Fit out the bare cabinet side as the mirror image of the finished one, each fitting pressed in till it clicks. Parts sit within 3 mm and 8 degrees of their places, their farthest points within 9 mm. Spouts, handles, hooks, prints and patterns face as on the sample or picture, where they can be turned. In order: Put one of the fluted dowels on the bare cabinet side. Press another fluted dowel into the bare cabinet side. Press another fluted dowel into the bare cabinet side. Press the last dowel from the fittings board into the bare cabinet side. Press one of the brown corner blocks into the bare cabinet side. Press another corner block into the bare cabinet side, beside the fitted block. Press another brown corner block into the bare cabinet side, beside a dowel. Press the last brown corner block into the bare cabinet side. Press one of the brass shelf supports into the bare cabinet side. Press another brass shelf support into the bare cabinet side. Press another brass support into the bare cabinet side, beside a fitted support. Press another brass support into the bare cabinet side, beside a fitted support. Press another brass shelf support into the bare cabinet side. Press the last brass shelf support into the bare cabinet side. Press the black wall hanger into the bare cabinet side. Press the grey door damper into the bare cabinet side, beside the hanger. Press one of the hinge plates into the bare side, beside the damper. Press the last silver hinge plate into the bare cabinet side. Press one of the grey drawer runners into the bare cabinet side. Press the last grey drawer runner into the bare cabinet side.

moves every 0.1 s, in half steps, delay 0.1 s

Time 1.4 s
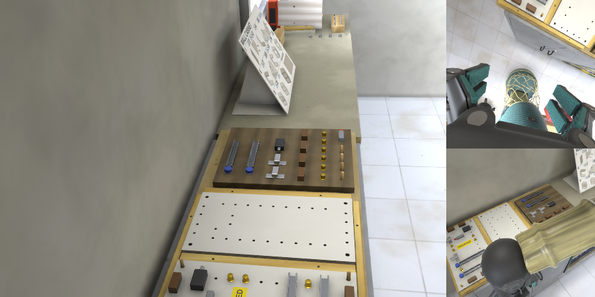C531 R601618411501600500504500600112e651534517

hold
B505500500
B518500500
B533500500
B545500500
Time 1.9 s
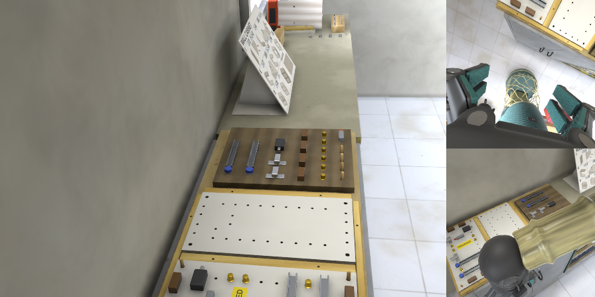C531 R597617412500600500504500600112e648534518

B550500500
B547500500
B538500500
B524500500
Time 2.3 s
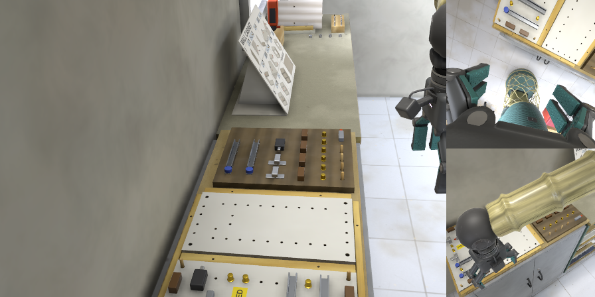C531 R575618413501600500504500600112e627534518

hold
hold
hold
hold
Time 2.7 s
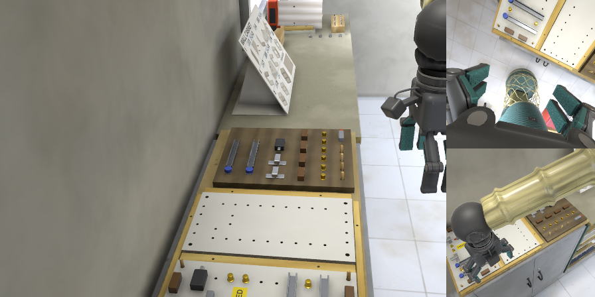C531 R572617413501600500504500600112e621534519

hold
hold
hold
hold
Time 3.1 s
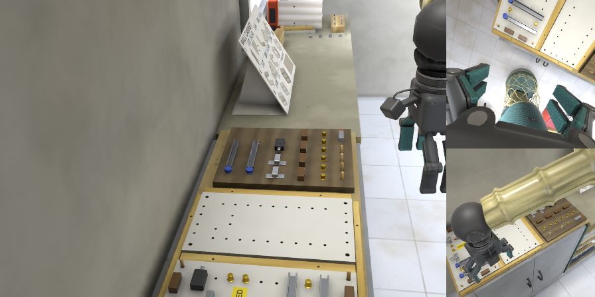C531 R572618413501600500504500600112e621534519

hold
R498504511500496500460
R497510527500490500460
R494520546500482500460
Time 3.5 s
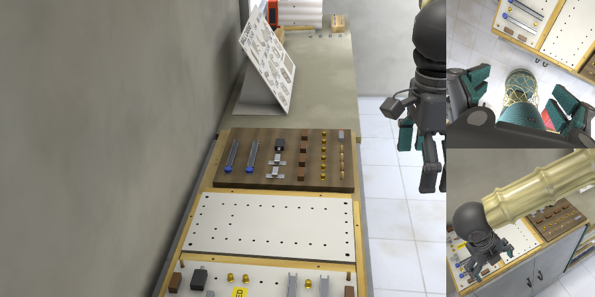C531 R571618414501600500502500600102e621534520

R491528562500474500460e482522563
R487534577500468500460e477530579
R487540587500466500464e480536587
R488542591502464499500e482540590
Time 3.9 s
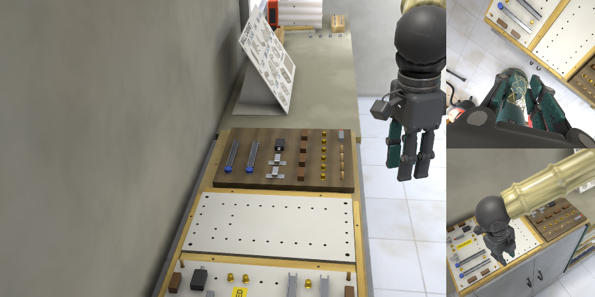C531 R569625429501600500481501598020e618539533

R488542591502462499500e485542588
R486544589500462500500e488544588
R486546589501462502500e492548588
R488546591503462500500e495552584
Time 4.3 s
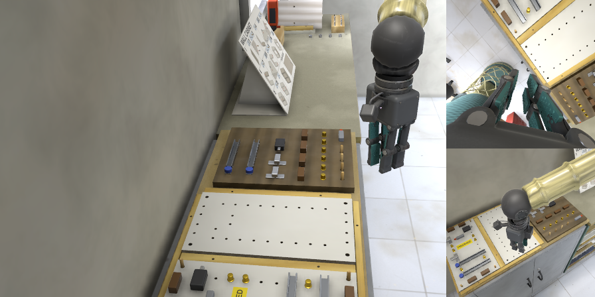C531 R566635449501600499454501589021e615548553

R486546589502464499500e499554583
R487548587502464499500e501554582
R487550587500462500500e504556579
R488552586500464500500e509558576
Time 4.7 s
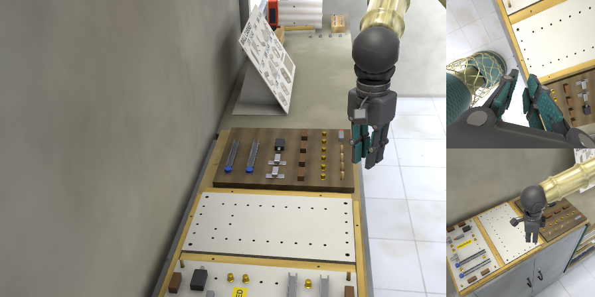C531 R564646469501600500430501572021e614560572

R488552586503464500500e512560573
R489556583503462500500e511562569
R488560578501462502500e514562567
R489564576500464500500e515562561
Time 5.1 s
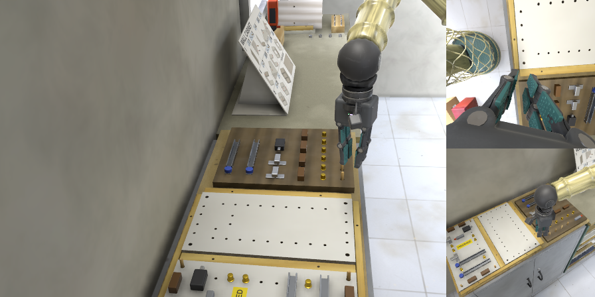C531 R561658488501600500413501549021e617574589

R489566570500464500500e514560552
R492564553503468500500e507552540
R496558535503474500500
R497542517501482502500
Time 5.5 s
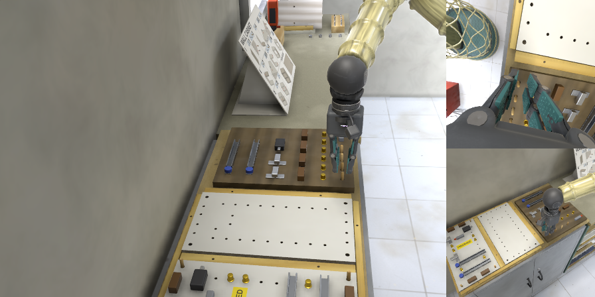C531 R559672501501600500403501525021e620587601

R499528506501490502500
R501512502500496500500
R500504500
hold
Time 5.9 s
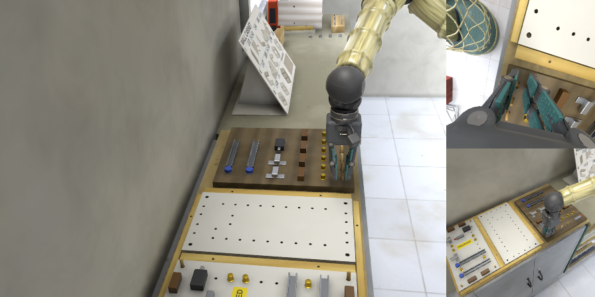C531 R559678503501600500402501518021e619591603

hold
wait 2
R500498497
hold
R499498498
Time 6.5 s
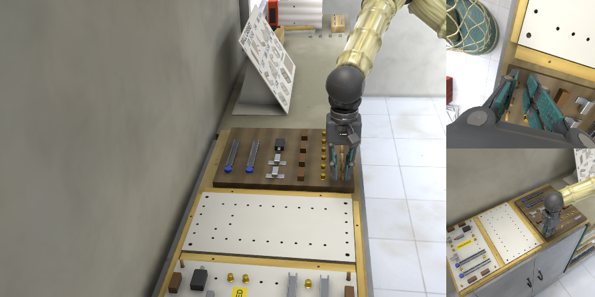C531 R559678503501600500402501518021e619591603

hold
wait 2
R505502494
R507504490
R506508491501498502500
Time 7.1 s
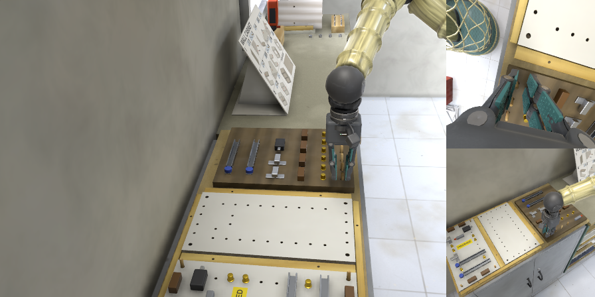C531 R559678503501600500402501519021e619591602

R504512495
R502516499
R500516500
R500514500
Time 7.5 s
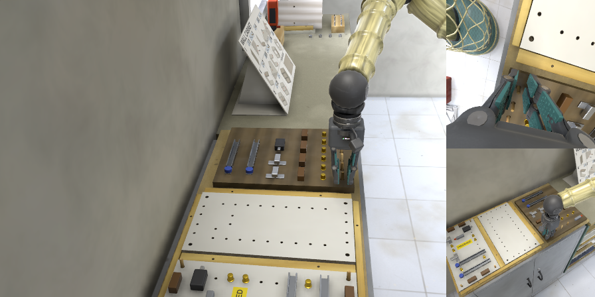C531 R560680501500600500402500518021e618591602

R502508499
R502504499
hold
R499500498
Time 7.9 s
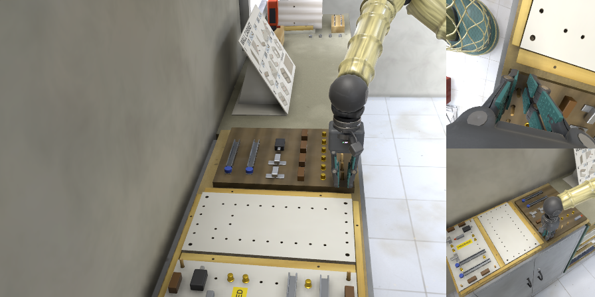C531 R560682501500600500402500518021e617591602

R499500498500500500479
hold
hold
hold
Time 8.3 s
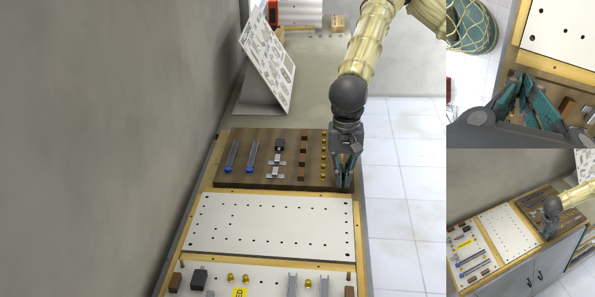C531 R560683501500600500402500518006e617591602

R500496500
R500482500e505498504
R499464498e507494502
R496454495e506488498
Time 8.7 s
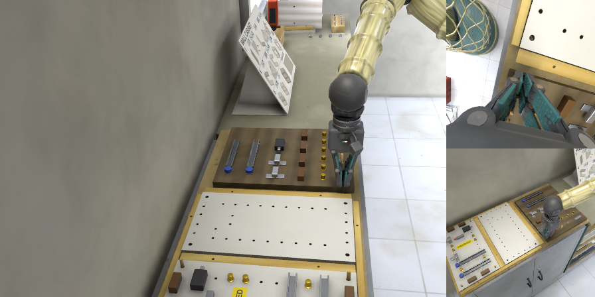C531 R560681501500600500402500518006e618591602

R487454489
R466464481
R445474469
R422486455e444486444
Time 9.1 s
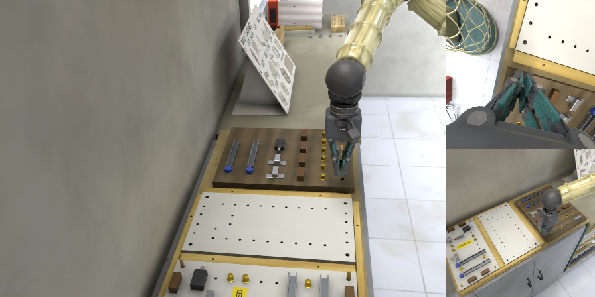C531 R556672499500600500402500518006e617587599

R409494448500500500500e431492434
R402500445e429496428
R401500444e432500428
R401500444e434504427
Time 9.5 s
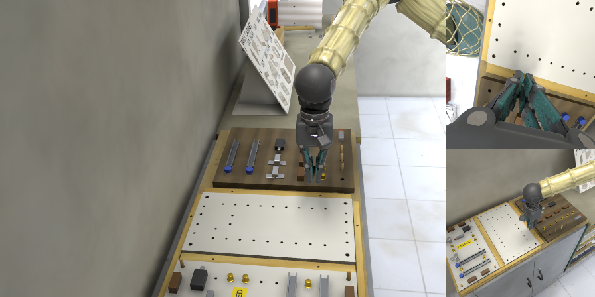C531 R537670489501600501402501518006e603585585

R402500445e437506425
R402500445e440510425
R402500445e442514421
R401500446e443518420
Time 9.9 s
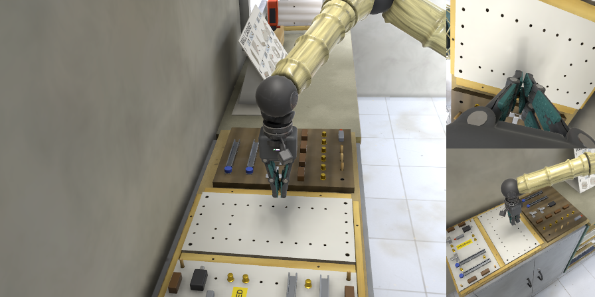C531 R516670477501600500402501518006e588587569

R401502446e445522416
R400500445e448524412
R402500445e449530411
R402502445e453534406
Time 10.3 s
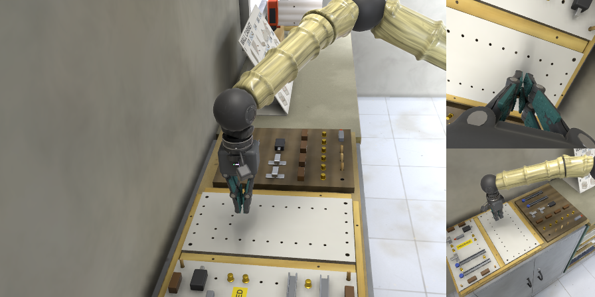C531 R494670465502600500402501518006e576591550

R404506447e455538402
R413512452e461542407
R426518460e468540417
R446524470e477538438
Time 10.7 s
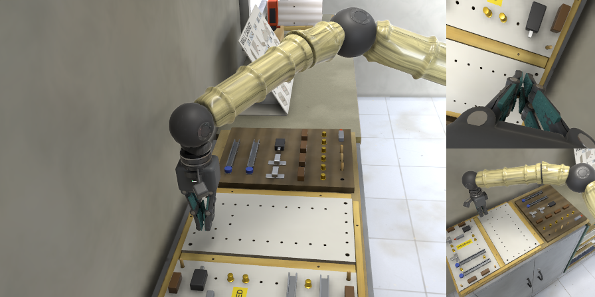C531 R473671454502600500402502518006e566600528

R463526480
R480528490
R490524497
R497514500
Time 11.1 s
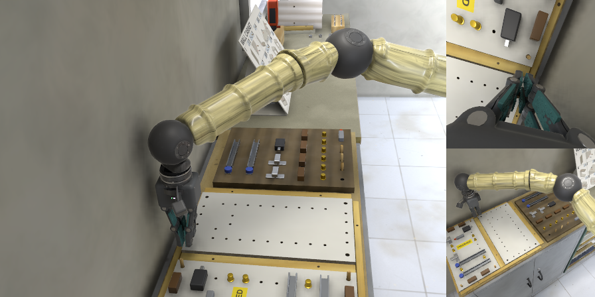C531 R464677449501600500402501518006e562607518

hold
hold
hold
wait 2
R500500503
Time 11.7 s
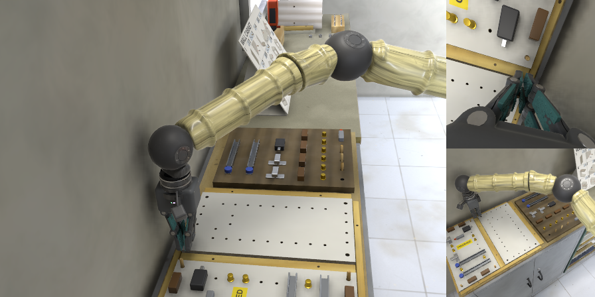C531 R464678449500600500402500518006e561608518

hold
hold
hold
R504500499
R506500501499500498500
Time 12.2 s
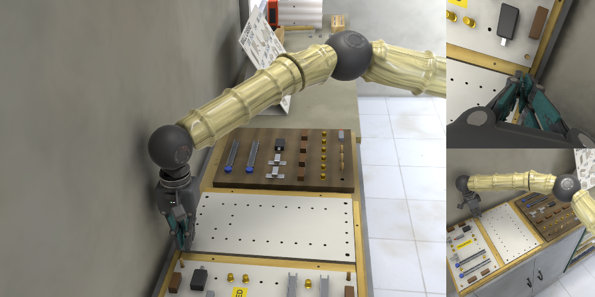C531 R464679449500600500402500518006e561608518

R504500502
R503504500
R502506499
R500506497
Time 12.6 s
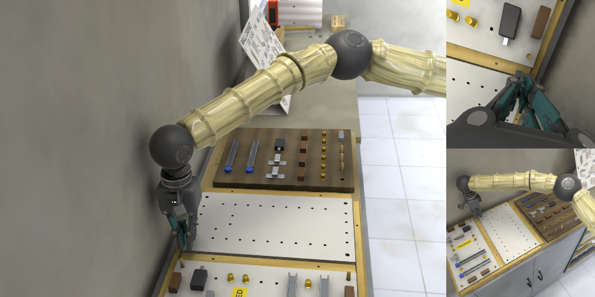C531 R464679450501600500402501518006e562608519

R499508498
R500510500
R500512500
R502514499
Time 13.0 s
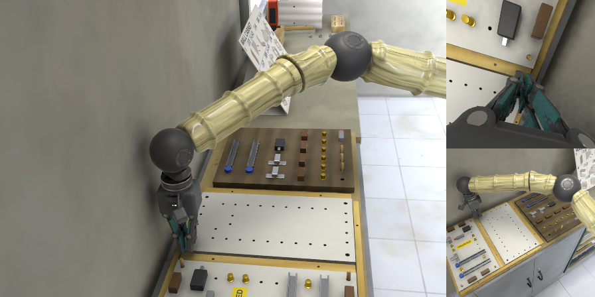C531 R464681449501600500402501518006e561609519

R502514499
hold
hold
R500512500499500498510
R500512500499500498509
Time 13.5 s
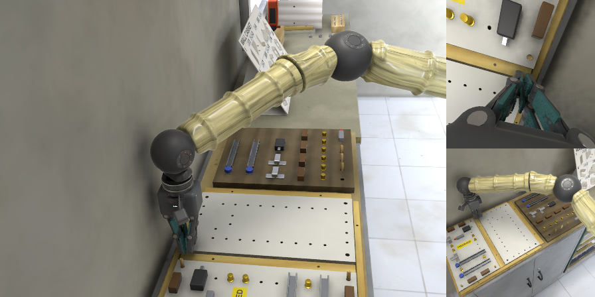C531 R464681450501600500402501518006e561609518

hold
hold
R502488499
R500474497
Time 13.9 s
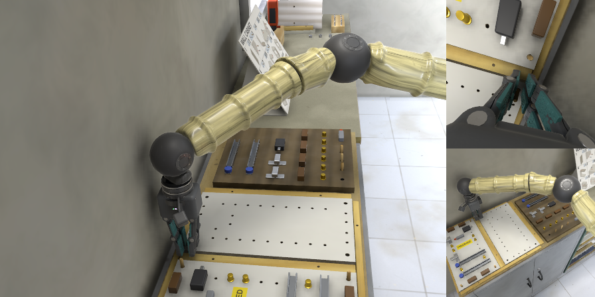C531 R464683450501600500402501518015e561609519

R500466497
R502468499e503492500
R501478502
R500492503
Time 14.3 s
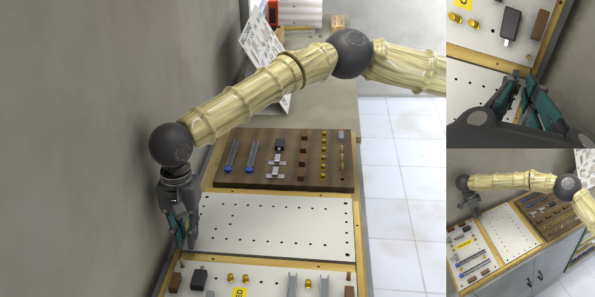C531 R465677449501600500402501518015e562607518

hold
R500500497500500500485
hold
hold
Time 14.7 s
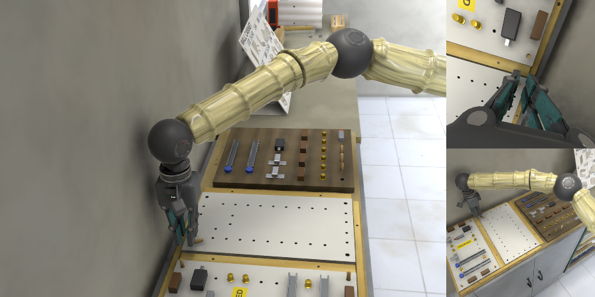C531 R464676449501600500402501518010e562607518

hold
hold
R502508499
R500518500
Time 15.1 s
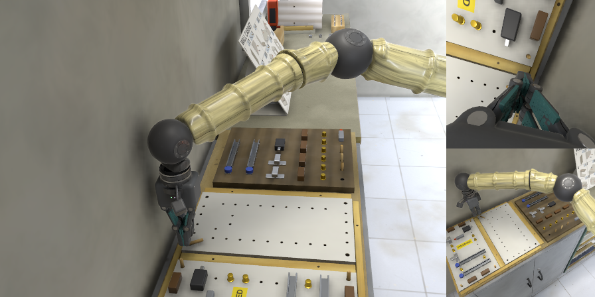C531 R464676449501600500402501518000e562607518

R500526500
R500528500
R500528500
R500526500
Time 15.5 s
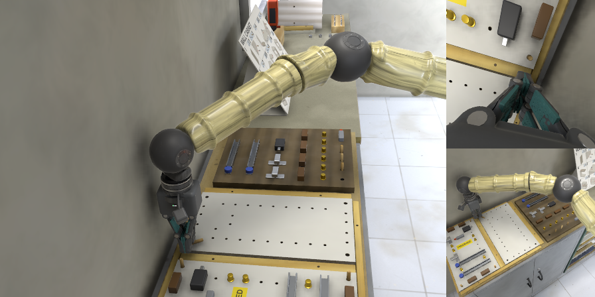C531 R464682449501600500402501518000e561609518

R502518499
hold
R500500500
R502484499
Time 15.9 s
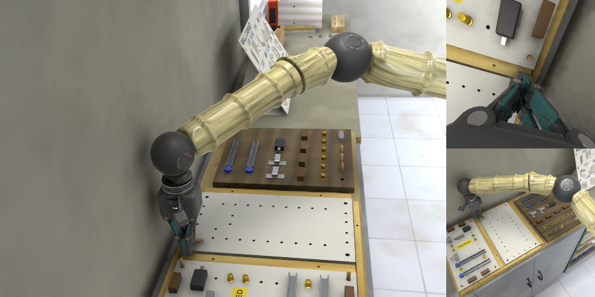C531 R464682449501600500402501518000e561609518

R500480500e502498506
hold
hold
R500500500
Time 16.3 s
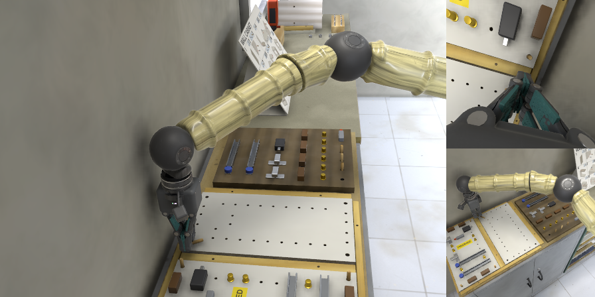C531 R464680450501600499402501518000e561609519

hold
R502488499
R502478499
R507472502
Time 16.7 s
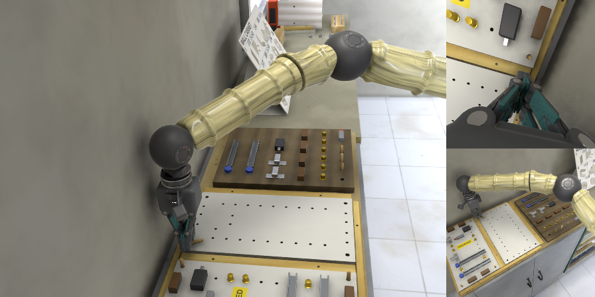C531 R464678449501600500402501518000e561608519

R514472509500500500521
R531478522
R549486533
R569490546e531464589
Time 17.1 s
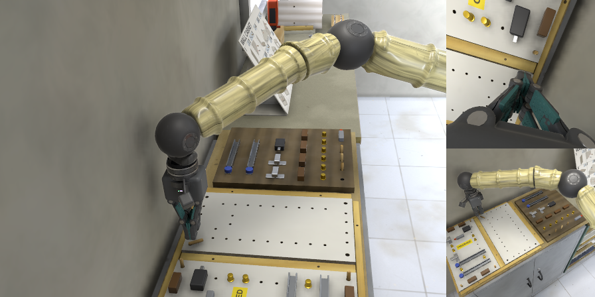C531 R469673453501600500402501518000e564603523

R585496554e538466602
R590498558e543468602
R591498560e547470597
R590500558e549472590
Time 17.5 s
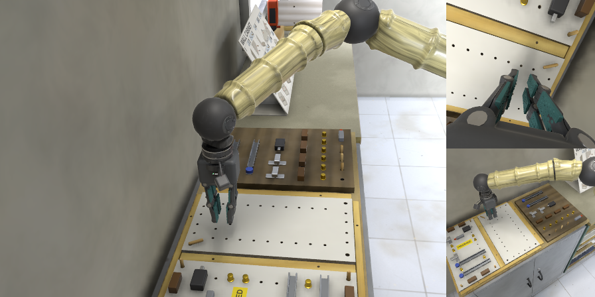C531 R488672464500600500402500518021e572595544

R590500558e551476586
R590500558e553482585
R591500560e555486584
R591500560e557488580
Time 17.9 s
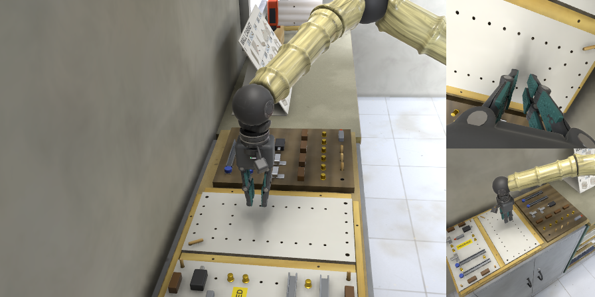C531 R508672477500600500402500518021e583590563

R590500558e560492578
R590500558e563496575
R588500559502500499500e565498574
R591500560e567502575
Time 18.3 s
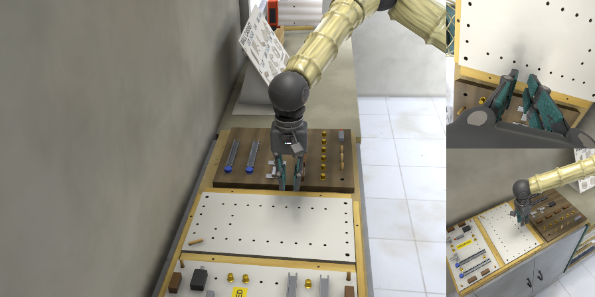C531 R528672490500600499402500518021e597588581

R591500560e571506572
R590500558e572512571
R587502558e573518568
R578506552e568520562
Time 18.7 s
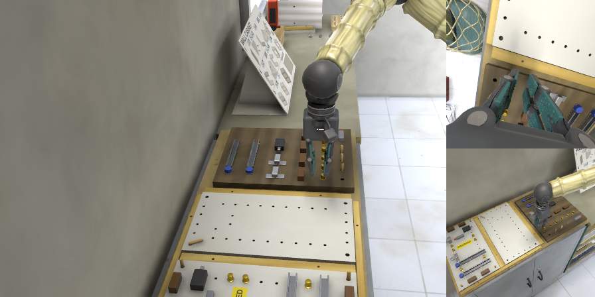C531 R547672503500600500402500518021e613589597

R568508545e558522552
R551512532
R533514521
R518514511
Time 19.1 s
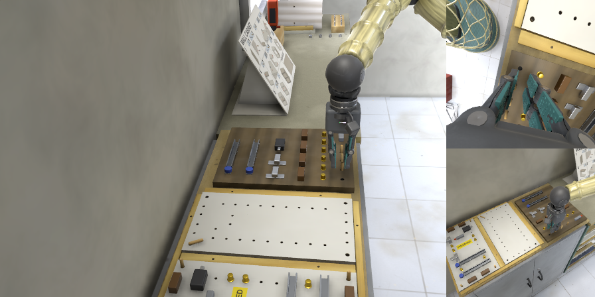C531 R561675511500600500402500518021e626594608

R508510504
R501506502
R500502500
hold
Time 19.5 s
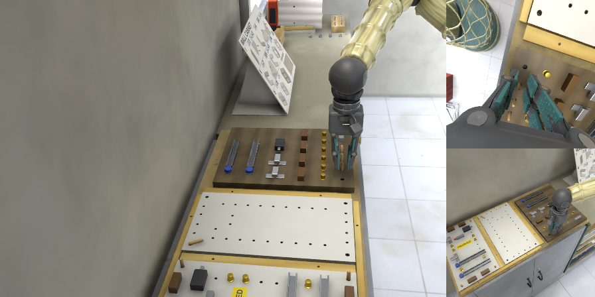C531 R562677512501600500402501518021e628595610

hold
hold
hold
R500500497
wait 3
R499508498
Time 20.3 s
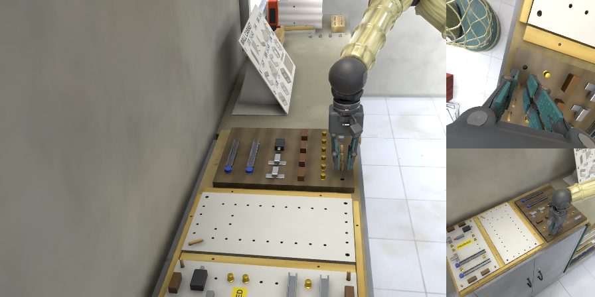C531 R562677512501600500402501518021e627595610

R499518498
R500522500
R500520500
R500514500
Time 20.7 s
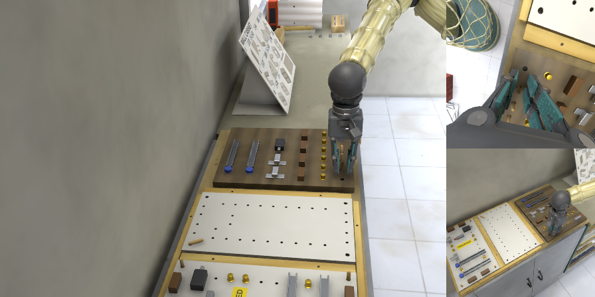C531 R562680512501600500402501518021e627596610

R499508498
R499504498
hold
hold
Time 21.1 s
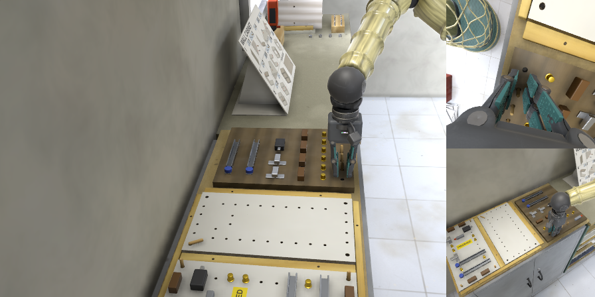C531 R562682512501600500402501518021e626596610

R502500499500500500479
hold
hold
hold
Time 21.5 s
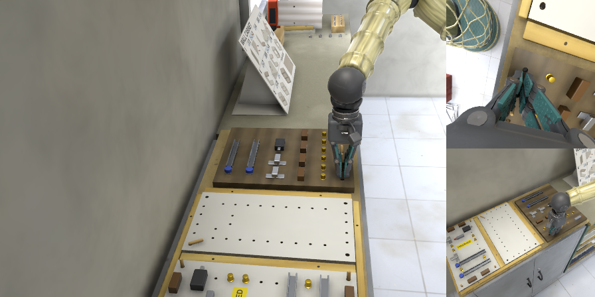C531 R562682512501600500402501518006e626596610

hold
hold
R500490500
R500472500e508498504
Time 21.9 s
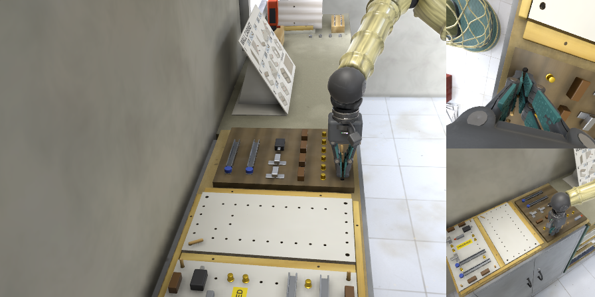C531 R562682512501600500402501518006e626596610

R498458497
R492452496
R475458493
R453468487
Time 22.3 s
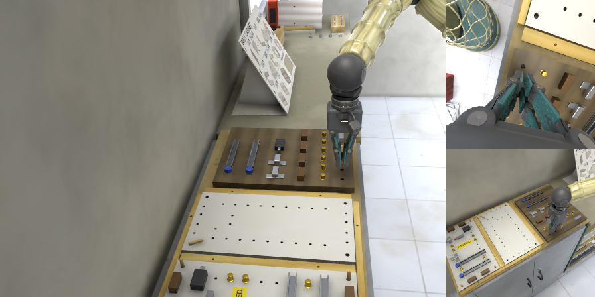C531 R561673512501600500402501518006e627594610

R430480482e458486466
R410490479e444490457
R399496478e436492450
R397498474e436492447
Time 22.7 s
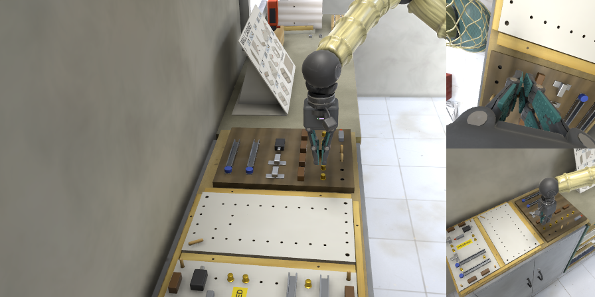C531 R544669508502600500402502518006e619590602

R397500474e438496446
R398500476e438498443
R396500477e438504443
R396502477e440508442
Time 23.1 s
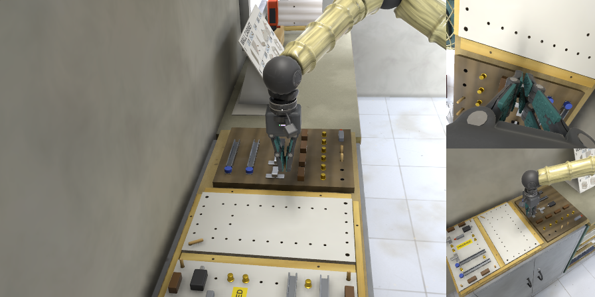C531 R521669503502600500402502518006e604589590

R398502476e441510440
R398500476e443512436
R398500476e443516433
R395504476e442524431
